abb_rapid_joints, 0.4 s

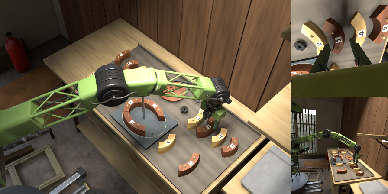R joints 8 67 46 0 66 -30, 1146 -147 87, 0 0 -100, 38 -93 0, 58. Torso joints 706. Base. Camera 575 -902 1372, 20 61 -77, 94 -33 -2
MoveAbsJ [7.7,67.3,46.3,-0.1,66.1,-29.7], vmax, fine, tool0;
g_MoveTo 58.0;
Set_torso [706.2];
Set_base [0.0,0.0,0.0];

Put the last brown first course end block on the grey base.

MoveAbsJ [7.7,67.9,46.6,-0.1,65.2,-29.7], vmax, fine, tool0;
Set_base [0.2,0.1,0.0];
